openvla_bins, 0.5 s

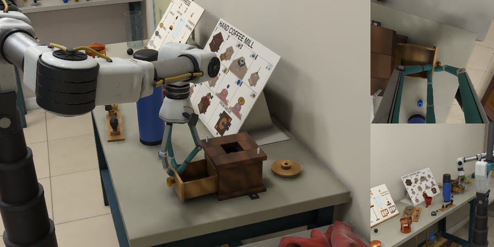R -25 124 1226, -3 93 36, -100 -3 1, 2, tips 0 -5 196, 0 9 197, -6 -5 196. Base. Camera 733, -4 -89 -46

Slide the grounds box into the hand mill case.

139 124 135 130 150 136 86 128 129 128 128 128 128 128 128 128 128 128 128
